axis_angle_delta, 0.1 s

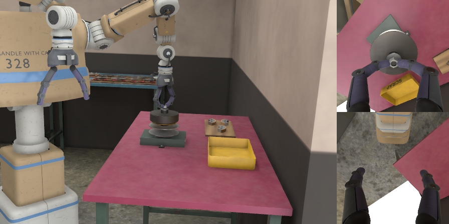R 284 7 280, 0 0 -100, 0 100 0, 126, tips 0 -74 146, 0 74 147. L 130 533 153, 0 0 -100, -13 99 0, 14, tips 0 17 130, 0 -13 131. Base. Camera 1329 -482 513, -73 64 -23, 65 76 3

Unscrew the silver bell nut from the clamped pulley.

right position: 0.0 0.0 0.0; rotation: 0.57 -0.82 -0.08 0.1
left position: 0.0 0.2 0.0; rotation: 0.00 0.00 1.00 29.5; gripper: 0.0; thumb: 0.0 -1.1 -0.7; index: 0.0 2.1 -1.3
base: 0.0 0.0 0.0
